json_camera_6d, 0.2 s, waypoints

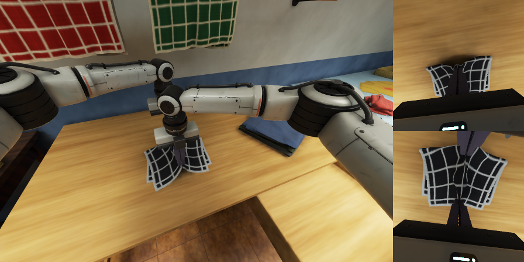R -60 116 502, 0 74 67, 95 -22 24, 3. L -107 7 575, 0 74 67, 95 -22 24, 2. Base. Head 0 42. Camera 1286, 0 -74 -67
{"right": {"position": [-0.060, 0.116, 0.502], "rotation": [-0.324, -0.633, 0.704, 0.946, -0.217, 0.240], "gripper": 0.003}, "left": {"position": [-0.107, 0.007, 0.575], "rotation": [-0.325, -0.631, 0.705, 0.946, -0.220, 0.239], "gripper": 0.002}, "base": [0.000, 0.000, 0.000], "head": [-0.002, 0.734]}

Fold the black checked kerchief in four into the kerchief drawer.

{"right": {"position": [-0.060, 0.105, 0.492], "rotation": [-0.324, -0.632, 0.704, 0.946, -0.219, 0.239], "gripper": 0.000}, "left": {"position": [-0.107, 0.001, 0.570], "rotation": [-0.325, -0.631, 0.705, 0.946, -0.220, 0.239], "gripper": 0.001}, "base": [0.000, 0.000, 0.000], "head": [-0.002, 0.734]}
